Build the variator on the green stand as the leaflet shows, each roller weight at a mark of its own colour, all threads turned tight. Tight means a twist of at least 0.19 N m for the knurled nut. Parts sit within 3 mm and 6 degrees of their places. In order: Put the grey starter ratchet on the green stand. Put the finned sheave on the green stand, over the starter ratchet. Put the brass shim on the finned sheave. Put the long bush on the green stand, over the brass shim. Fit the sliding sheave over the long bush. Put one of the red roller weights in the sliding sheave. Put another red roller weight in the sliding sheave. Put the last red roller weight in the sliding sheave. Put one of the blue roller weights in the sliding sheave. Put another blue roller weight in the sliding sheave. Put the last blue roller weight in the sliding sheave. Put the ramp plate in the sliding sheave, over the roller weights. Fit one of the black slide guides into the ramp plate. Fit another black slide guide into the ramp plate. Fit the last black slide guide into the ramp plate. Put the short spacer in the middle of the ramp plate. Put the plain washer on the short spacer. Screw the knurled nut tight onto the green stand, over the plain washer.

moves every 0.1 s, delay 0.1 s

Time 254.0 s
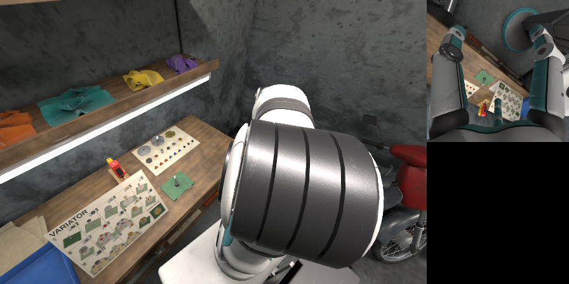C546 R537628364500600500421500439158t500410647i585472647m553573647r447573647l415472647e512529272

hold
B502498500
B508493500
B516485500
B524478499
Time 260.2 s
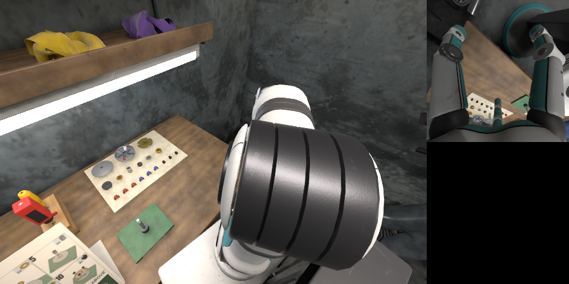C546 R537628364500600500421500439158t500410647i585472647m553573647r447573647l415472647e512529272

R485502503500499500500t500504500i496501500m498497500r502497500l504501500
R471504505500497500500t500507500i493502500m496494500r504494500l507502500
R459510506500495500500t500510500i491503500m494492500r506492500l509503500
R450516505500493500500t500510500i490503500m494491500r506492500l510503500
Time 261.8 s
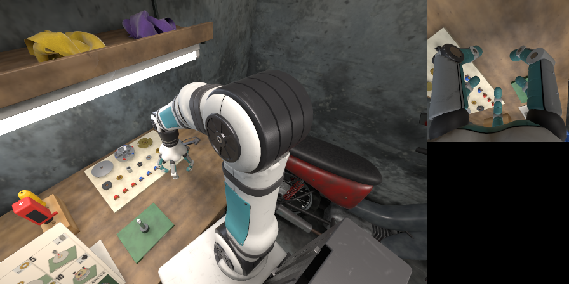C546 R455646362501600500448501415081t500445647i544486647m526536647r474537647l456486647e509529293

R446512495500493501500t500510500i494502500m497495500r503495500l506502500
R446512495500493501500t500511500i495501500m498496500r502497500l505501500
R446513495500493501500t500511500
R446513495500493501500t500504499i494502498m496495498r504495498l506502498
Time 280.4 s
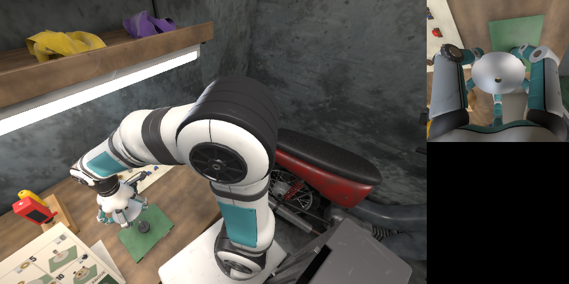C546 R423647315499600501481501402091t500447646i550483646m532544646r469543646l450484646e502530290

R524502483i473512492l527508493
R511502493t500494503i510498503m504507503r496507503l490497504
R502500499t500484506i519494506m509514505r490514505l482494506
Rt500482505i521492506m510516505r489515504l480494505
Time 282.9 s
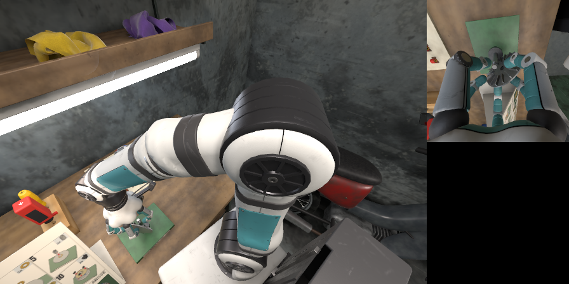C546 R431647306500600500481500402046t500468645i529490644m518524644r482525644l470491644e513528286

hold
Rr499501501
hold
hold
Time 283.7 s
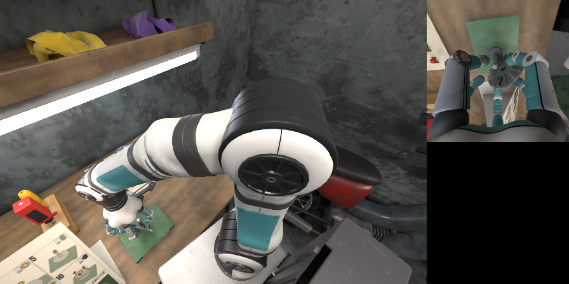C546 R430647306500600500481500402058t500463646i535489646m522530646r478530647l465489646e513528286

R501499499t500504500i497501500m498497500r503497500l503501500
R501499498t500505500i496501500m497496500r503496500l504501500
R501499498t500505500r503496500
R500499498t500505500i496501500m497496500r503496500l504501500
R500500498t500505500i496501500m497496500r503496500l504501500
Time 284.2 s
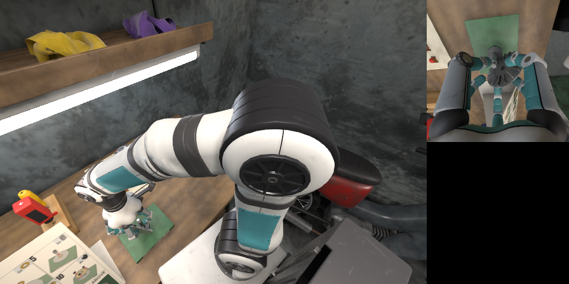C546 R430647306500600500481500402050t500467646i532489646m520527646r480527647l468490646e513528286

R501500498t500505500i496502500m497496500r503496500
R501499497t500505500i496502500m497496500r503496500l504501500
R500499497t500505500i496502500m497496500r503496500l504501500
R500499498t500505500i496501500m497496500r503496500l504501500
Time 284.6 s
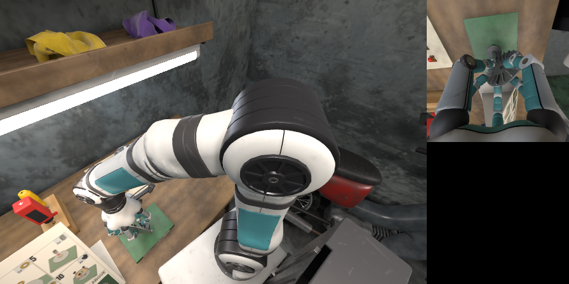C546 R430647304500600500481500402039t500473647i528491646m516523647r484522647l472491646e513528286

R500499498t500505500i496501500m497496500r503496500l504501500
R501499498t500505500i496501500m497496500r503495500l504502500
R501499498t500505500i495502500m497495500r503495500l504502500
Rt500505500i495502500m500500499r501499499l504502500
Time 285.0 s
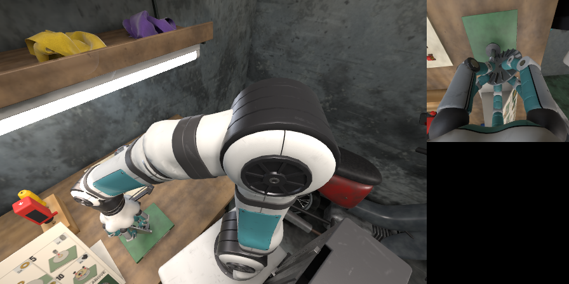C546 R430647303500600500481500402028t500479647i524492647m513519647r487518647l476492646e513528286

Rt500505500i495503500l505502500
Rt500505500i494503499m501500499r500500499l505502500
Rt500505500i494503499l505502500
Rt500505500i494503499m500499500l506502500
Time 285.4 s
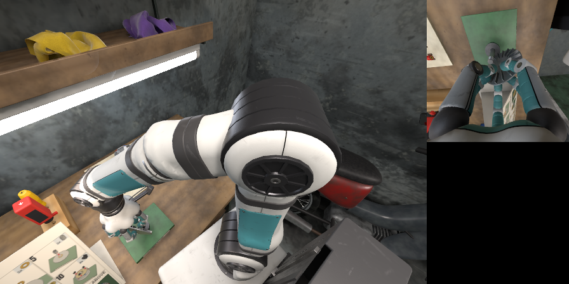C546 R430647303500600500481500402025t500485647i520493647m514520647r487519647l480493647e513528286

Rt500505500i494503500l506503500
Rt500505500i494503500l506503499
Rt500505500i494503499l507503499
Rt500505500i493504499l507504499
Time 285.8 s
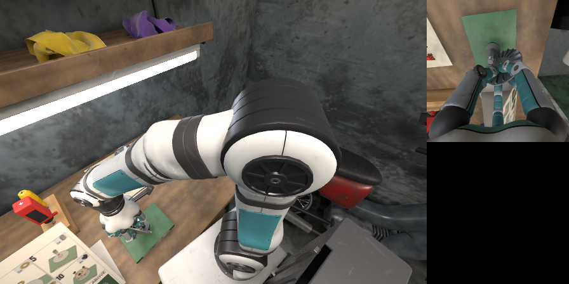C546 R430647303500600500481500402022t500491647i515494648m514521647r487519647l485494648e513528286

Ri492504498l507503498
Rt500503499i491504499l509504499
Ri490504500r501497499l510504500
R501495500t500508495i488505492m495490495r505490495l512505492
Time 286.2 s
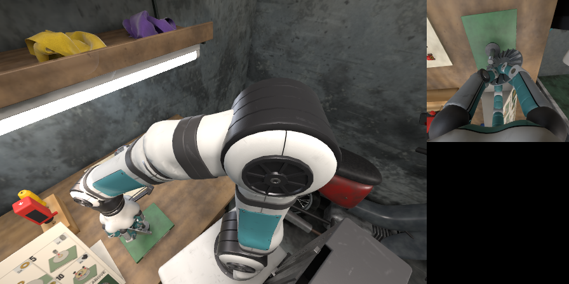C546 R430647303500600500481500402021t500494648i512495650m514522648r487520648l487495649e513528286

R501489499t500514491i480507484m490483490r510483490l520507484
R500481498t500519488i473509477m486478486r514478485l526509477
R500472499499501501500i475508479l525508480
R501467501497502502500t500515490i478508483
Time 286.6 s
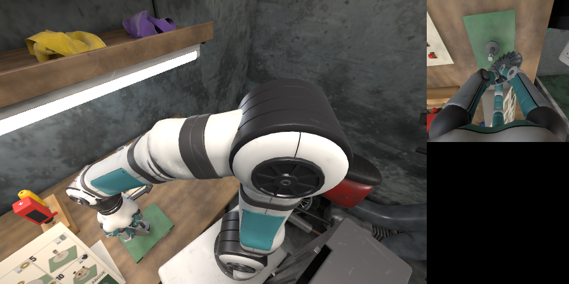C546 R430642302500600500481500402016t500497646i508496647m512520646r489520647l490497648e516528285

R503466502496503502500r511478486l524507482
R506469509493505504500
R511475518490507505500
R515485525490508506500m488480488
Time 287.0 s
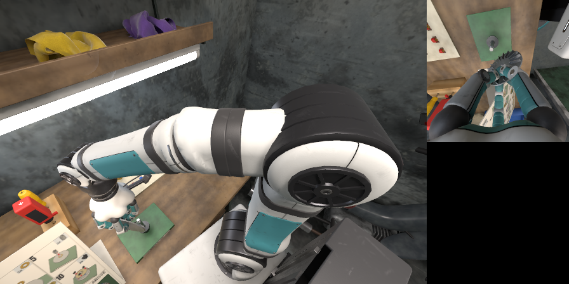C546 R431628304496600493476493403016t500498646i508497647m512520646r489520646l490497648e525529283

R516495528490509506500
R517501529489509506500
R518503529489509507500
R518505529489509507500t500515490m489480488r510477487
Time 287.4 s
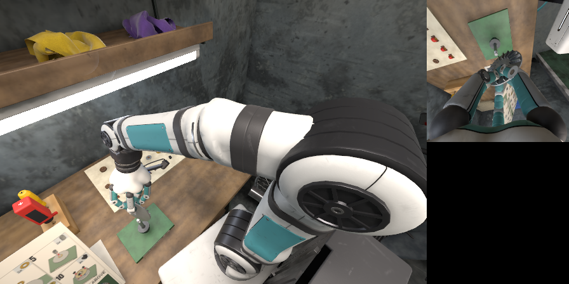C546 R437625315484596478465474410016t500498646i508497647m512520646r489520646l490497648e527529278

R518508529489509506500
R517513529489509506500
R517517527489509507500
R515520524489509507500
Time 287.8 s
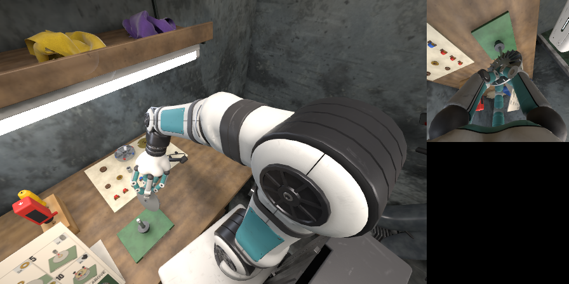C546 R444629327470589465457455422016t500498646i508497646m512520646r489520647l490497648e521529279

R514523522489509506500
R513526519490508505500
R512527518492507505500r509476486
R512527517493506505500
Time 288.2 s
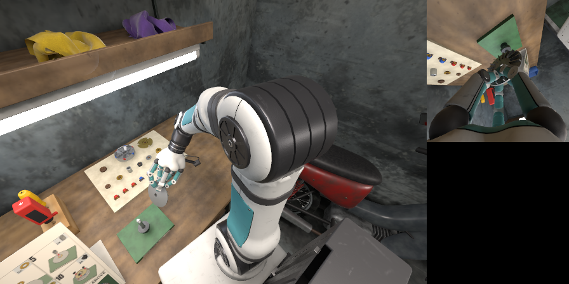C546 R449639337457578455453438437016t500498646i508497646m512520646r489520647l490497648e512529292

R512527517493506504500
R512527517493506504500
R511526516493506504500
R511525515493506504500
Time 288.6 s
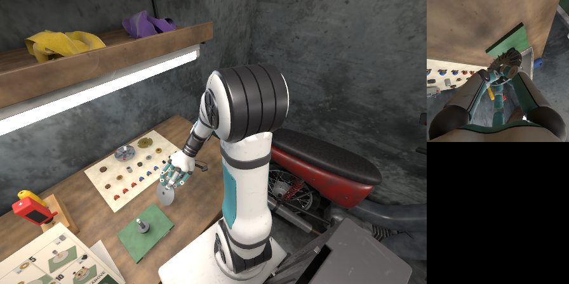C546 R454651344447569451452428450016t500498646i507497646m512520646r489519647l490497648e508532310

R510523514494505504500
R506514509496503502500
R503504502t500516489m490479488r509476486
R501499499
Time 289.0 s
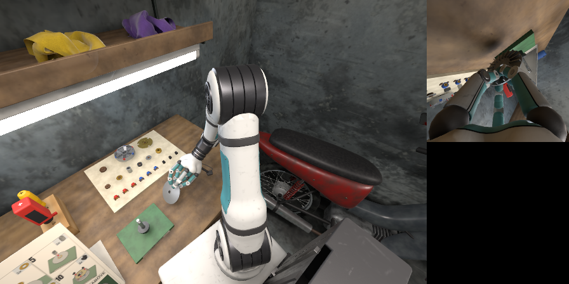C546 R457661350440562449453421460016t500498646i508497646m512520646r489519647l490497648e507539324

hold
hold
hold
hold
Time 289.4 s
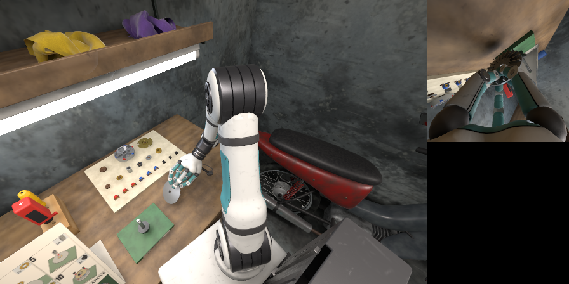C546 R457661350440562449453422460016t500498646i508497646m512520646r489519647l490497648e507539325

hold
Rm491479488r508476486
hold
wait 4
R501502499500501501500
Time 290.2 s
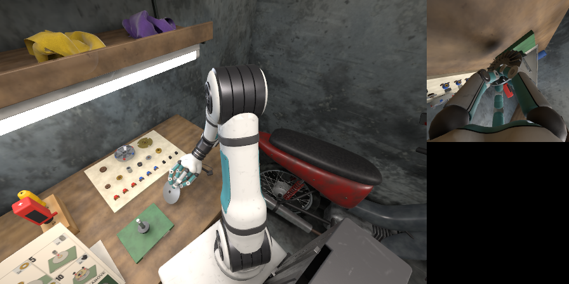C546 R457661350440562449453422460016t500497646i508497646m512520646r489519647l490497648e507539325

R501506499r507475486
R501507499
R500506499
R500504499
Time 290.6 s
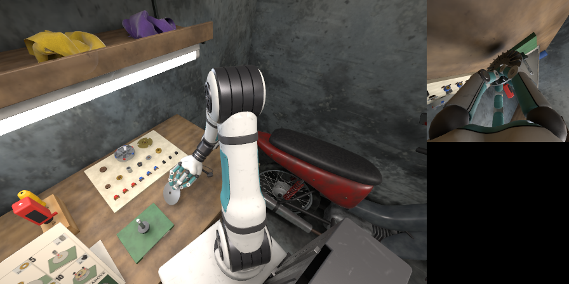C546 R457663350439562450453421460016t500497646i508497646m512520646r488519647l490497648e507540326

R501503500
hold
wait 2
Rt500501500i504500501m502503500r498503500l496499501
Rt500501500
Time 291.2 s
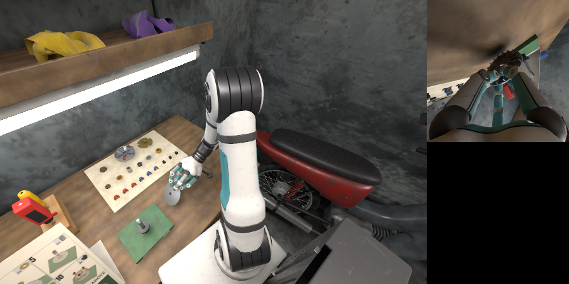C546 R457665350439562450453421460016t500497646i508497646m512520646r488519647l490497648e507540328

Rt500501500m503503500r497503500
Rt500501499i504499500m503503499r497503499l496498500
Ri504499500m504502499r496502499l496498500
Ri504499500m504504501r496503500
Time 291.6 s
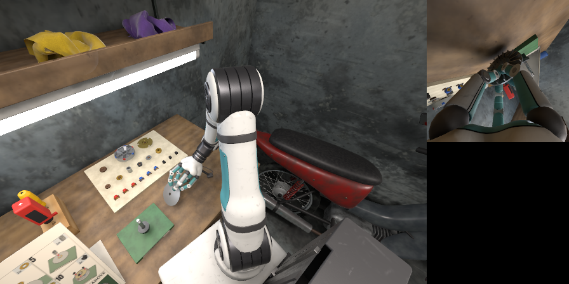C546 R457665350439562450453421460022t500497646i513496648m514524646r486523647l485496649e507540328

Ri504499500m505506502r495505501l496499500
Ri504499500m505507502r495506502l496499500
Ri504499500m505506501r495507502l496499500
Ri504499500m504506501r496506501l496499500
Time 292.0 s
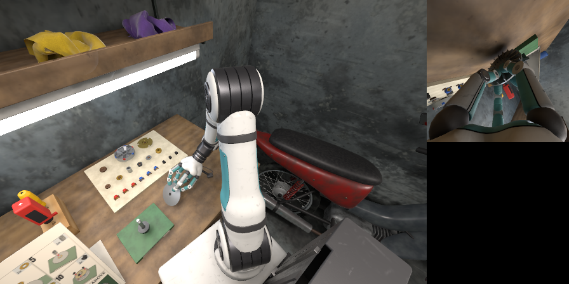C546 R457665350439562450453421460031t500497646i517495647m519529648r481527647l481494649e507540328

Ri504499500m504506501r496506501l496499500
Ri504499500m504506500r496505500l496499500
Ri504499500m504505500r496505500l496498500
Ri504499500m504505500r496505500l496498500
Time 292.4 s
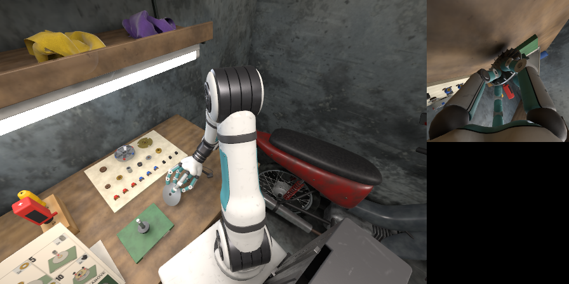C546 R457665350439562450453421460042t500497646i521493647m524536649r476534648l476493649e507540328

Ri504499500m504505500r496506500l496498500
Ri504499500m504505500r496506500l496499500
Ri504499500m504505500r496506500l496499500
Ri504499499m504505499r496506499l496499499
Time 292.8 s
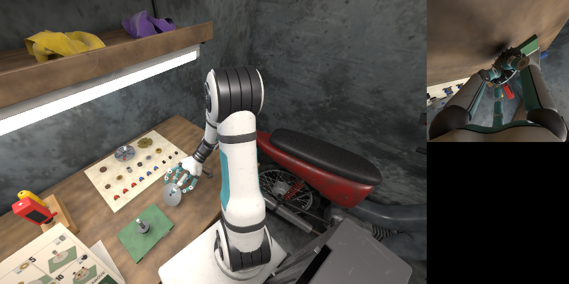C546 R457665350439562450453421460052t500497646i525492647m529541648r472540648l472491649e507540328

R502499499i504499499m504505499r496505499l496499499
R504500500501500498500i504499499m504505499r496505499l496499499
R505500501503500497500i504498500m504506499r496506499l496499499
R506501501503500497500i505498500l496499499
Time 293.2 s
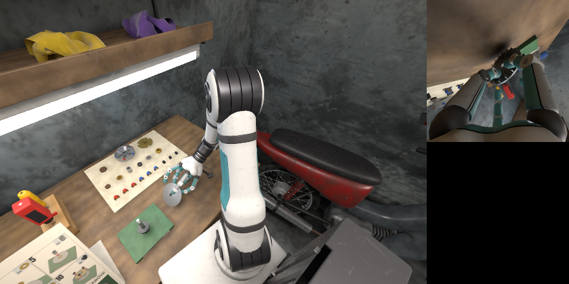C546 R458665350440563451451423459063t500497646i530491646m533548647r467547647l467489648e507540327

R508503502504500496500i506498501l496499499
R509505503505500495500i506498500r499502500l495498499
R509505503505500494500i506498500l495498500
R508505503505500493500i506498500r499501500l494498500
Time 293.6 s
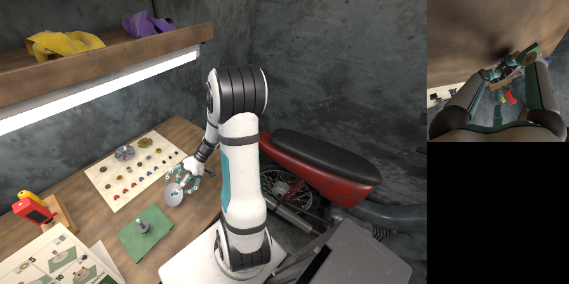C546 R461667352444569454447428455069t500497646i535488647m536551647r464551647l463488646e507539325

R505506502505500493500i506498500
R504506501506500493500
R503505501506500493500
R503504501506499494500
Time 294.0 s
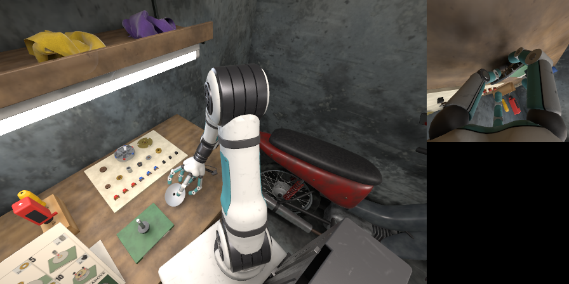C546 R463670353452578460440437450069t500497646i542486646m536551647r464552647l458486647e507537322

R502504501505500494500
R503504501505500494500
R503503502505500494500
R503502501505500494500
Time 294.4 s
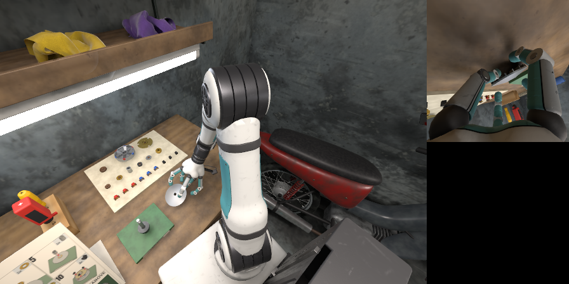C546 R465672354460585467435448445070t500497646i543486646m536551647r464552647l458486647e506536319

R503502501504500495500m501500500
R503501502504500495500
R504500503504500495500
R505499503504500496500r499500500
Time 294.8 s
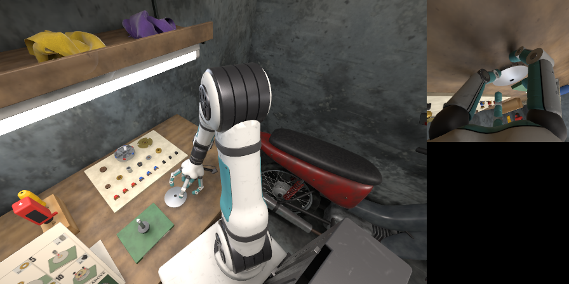C546 R466674355467590472431457442069t500497646i543486646m536551647r464552647l458486647e505535316

R506499504504500496500m501500500
R505500504504500497500
R503500502502500498500
hold
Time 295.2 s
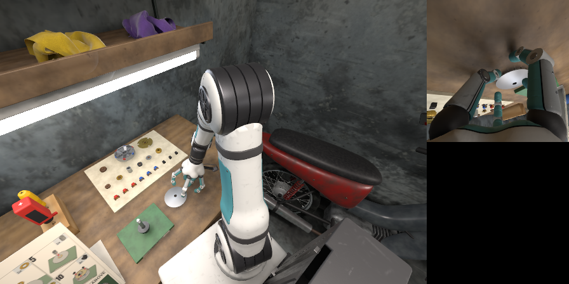C546 R468674357473594478428465440069t500497646i543486646m537551647r463551647l458486647e506534313

hold
R498492497503498497500t500496501i493502500m495494501r505493501l506502500
R496485495506496494500t500476502i489504500m483477500r517476500l510503500
R493485491507495493500t500465502i493502500m485480499r515480499l506502500
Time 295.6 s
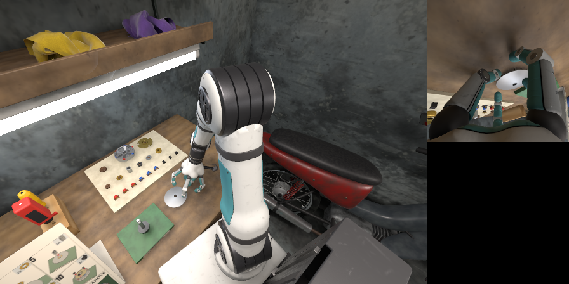C546 R468673357475595480428468438069t500497646i542486646m536550647r463551647l458487647e506533311

R490489488507495493500t500471501i501500500m492488499r508488499l499500500
R487493486507495494500t500481499i507498500m500501499r499501499l493498500
R486496485506496494500t500485499i510497500m505507500r495506500l490497500
R486498484505496494500t500486499i511496500m506509500r494509500l489496500
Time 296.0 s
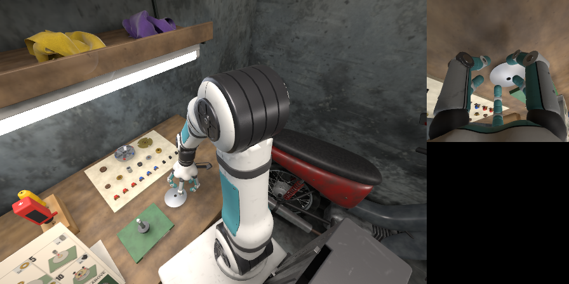C546 R463668352488599490431485429065t500462647i539487647m524534647r475534647l460487647e506530300

R487498485506496495500t500486500i511496500m507509500r493509500l489496500
R487498485506496495500t500488500i511496500m507509500r493510500l489496500
R488498486505496495500t500488500i512496500m507510500r493510500l489496500
R493498492503497497500t500490500i511497500m507509500r494509500l490497500
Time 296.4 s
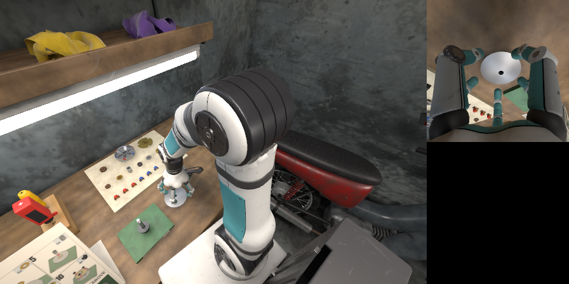C546 R457667346496600498434496425090t500446647i550484647m531543647r469543647l449483647e506530296

hold
R501500500
hold
hold
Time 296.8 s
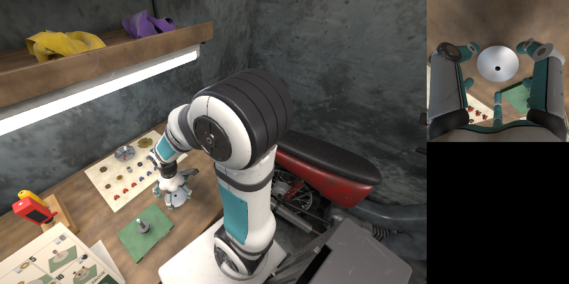C546 R455667344499600500436500423110t500437647i560481647m537551647r463551647l440481647e505530295

hold
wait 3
R500506500
R499513500
R499516500
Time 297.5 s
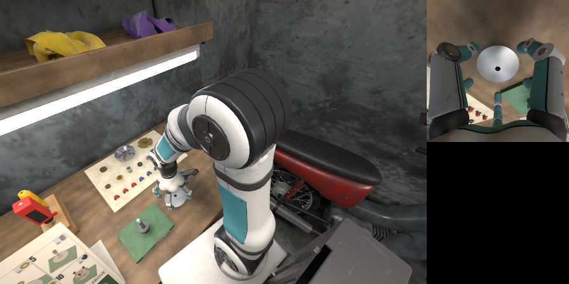C546 R455668344499600500436500423111t500437647i561481647m538552647r463552647l440480647e504530296

R500514500
R501512499
R501509500500501500500
R501505500
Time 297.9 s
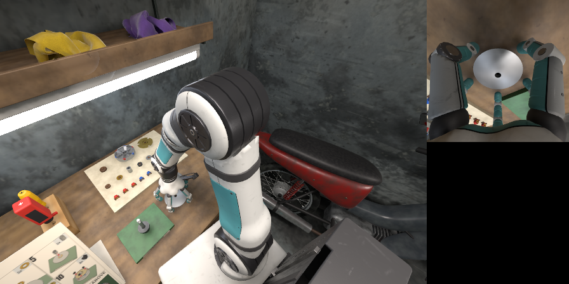C546 R455675344499600500436500423111t500437647i561481647m538552647r463552647l440480647e500531301

R501501500500500500500
Rm499500500r499500500
Rl499499500
Rt500502500i498500500m499499500r500499500l501500500
Rt500505500i495501500m497496500r503496500l505502500
Rt500508500i491502500m495493500r505493500l508503500
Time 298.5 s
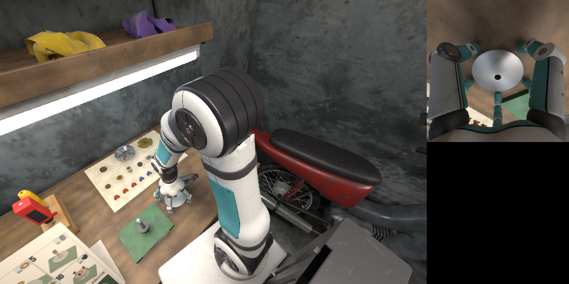C546 R455676344500600500436500423110t500437647i561480646m538552647r463551647l440480647e499532302

Rt500510500i488503500m493491500r507491500l511504500
Rt500510500i488504500m493490500r507490500l511504500
Rt500501499i497501500m498498500r502498500l503501500
Rt500509498i488504499m491489498r508488498l513504498
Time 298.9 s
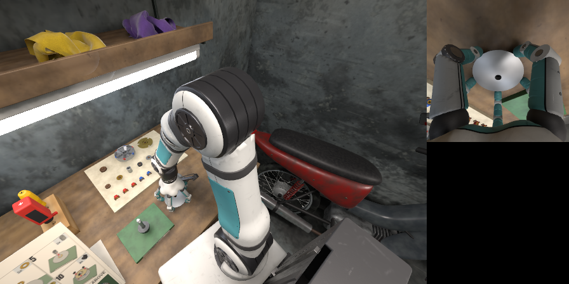C546 R455676344500600500436500423096t500444647i553482646m534546647r467546647l447483647e499532302

Rt500518496i476508495m484479494r516478494l525508494
Rt500522495i471510493m481474492r519473492l530510492
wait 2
R501497500r518475492
R501493500
R501490500
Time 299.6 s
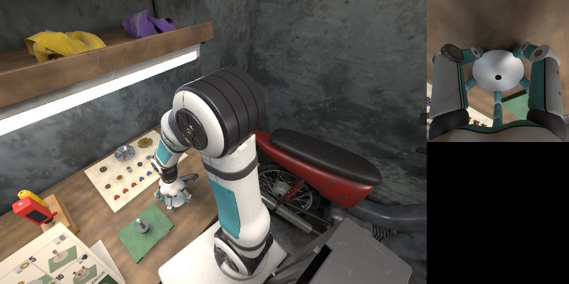C546 R455675344500600500436500423093t500446646i552483646m533545646r468545646l449483646e499532301

R501490500
R501493500
hold
hold
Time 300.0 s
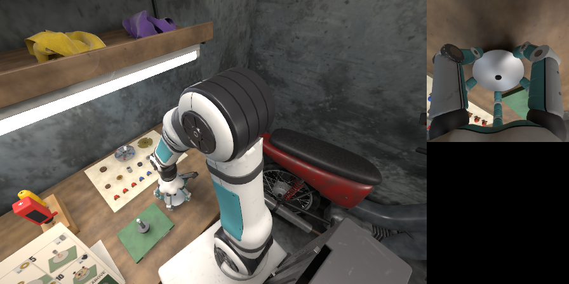C546 R455672344500600500436500423093t500446646i552483646m533545646r468545646l449483646e501531299

hold
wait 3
R501492500
R500483498
R495475489
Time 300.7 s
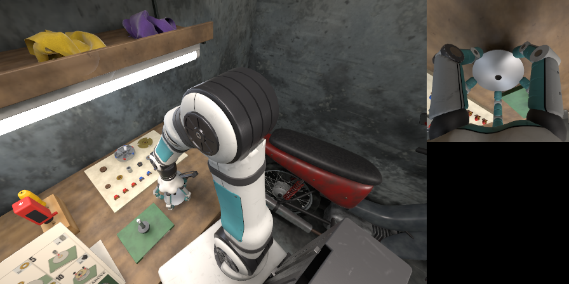C546 R455670344500600500436500423093t500446646i552483646m533545646r468545646l449483646e502531298

R488470479
R482466471
R479463467
R479461466
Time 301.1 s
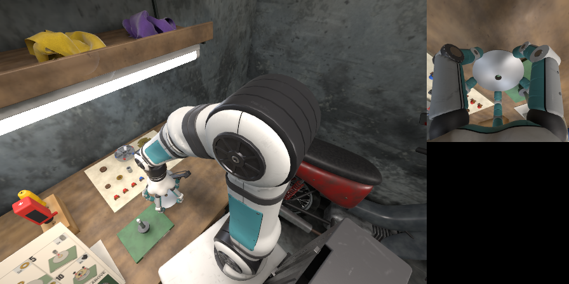C546 R448656334500600501436500423093t500446646i552483646m533545646r468545646l449483646e511529289

R478463465
R475474461
R472487460m481476493r517474493l528510493
R476501467
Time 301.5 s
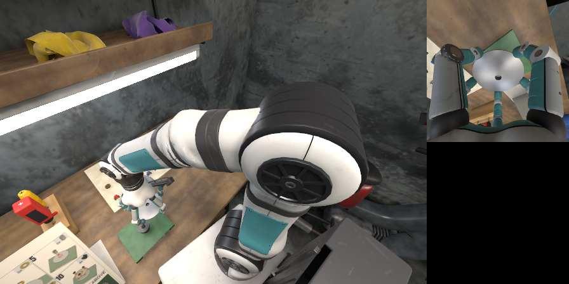C546 R437643317500600501436501423093t500446646i552483646m533545646r468545646l449483646e519528284

R483509477
R492507489
hold
R501499500
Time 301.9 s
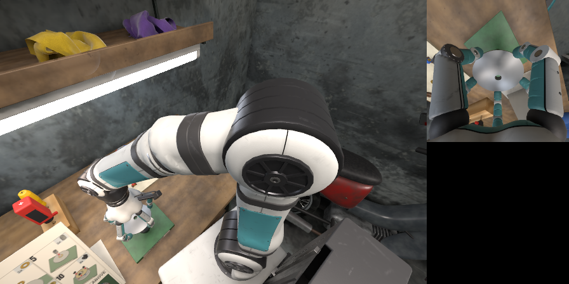C546 R431646309500600500436500423093t500446646i552483646m532545646r467544646l449483646e514528286

hold
hold
Ri472509493m482475493r518474492l528511493
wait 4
R501499501
hold
hold
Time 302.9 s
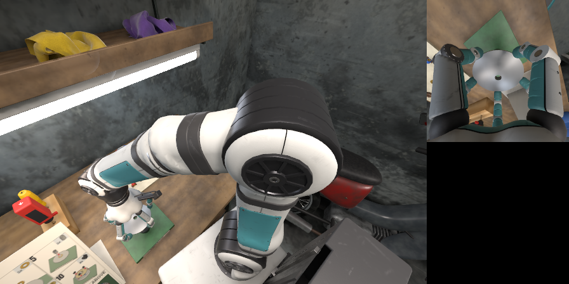C546 R431646309500600500436500423093t500446646i552483646m533545646r467544646l449483646e514528286

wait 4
R502503501
R502508501
R502512501
R501515500
